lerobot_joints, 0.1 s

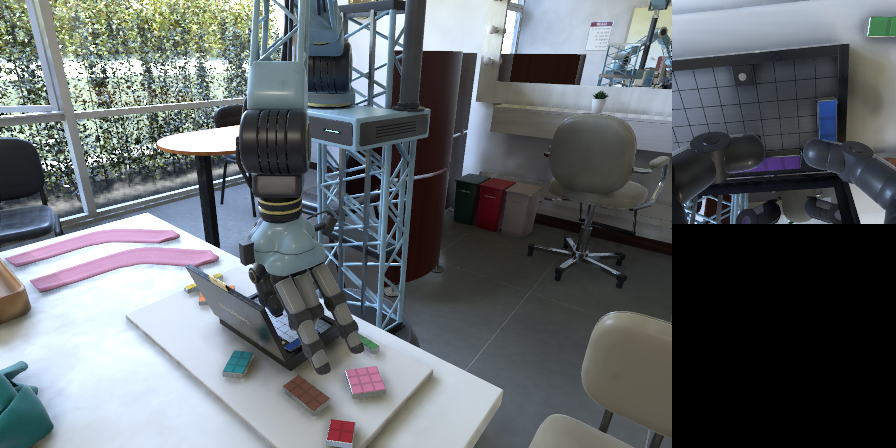R joints -41 51 3 94 -4 36 -42, 577 487 55, -1 0 -100, 3 100 0, 27, tips 0 -26 158, 30 125 157, 0 24 160, -30 125 157. Torso joints 563. Base. Camera 887 933 438, -63 -68 -38, -74 68 1
{"j1.pos": -40.7, "j2.pos": 50.8, "j3.pos": 3.5, "j4.pos": 94.3, "j5.pos": -4.2, "j6.pos": 35.6, "j7.pos": -41.7, "grip.pos": 18, "thumb_x.pos": 0.0, "thumb_y.pos": -26.2, "thumb_z.pos": 157.6, "index_x.pos": 30.3, "index_y.pos": 124.7, "index_z.pos": 156.7, "middle_x.pos": 0.0, "middle_y.pos": 24.5, "middle_z.pos": 159.9, "ring_x.pos": -30.3, "ring_y.pos": 125.1, "ring_z.pos": 156.5, "t1.pos": 562.7, "forward.pos": 0.0, "left.pos": 0.0, "turn_left.pos": 0.0}

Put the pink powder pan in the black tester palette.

{"j1.pos": -44.5, "j2.pos": 52.0, "j3.pos": 1.8, "j4.pos": 90.5, "j5.pos": -1.7, "j6.pos": 38.1, "j7.pos": -33.7, "grip.pos": 31, "thumb_x.pos": 0.0, "thumb_y.pos": -37.2, "thumb_z.pos": 159.6, "index_x.pos": 30.3, "index_y.pos": 124.1, "index_z.pos": 157.3, "middle_x.pos": 0.0, "middle_y.pos": 34.5, "middle_z.pos": 159.9, "ring_x.pos": -30.3, "ring_y.pos": 125.5, "ring_z.pos": 156.0, "t1.pos": 562.7, "forward.pos": -0.1, "left.pos": 0.0, "turn_left.pos": 0.0}
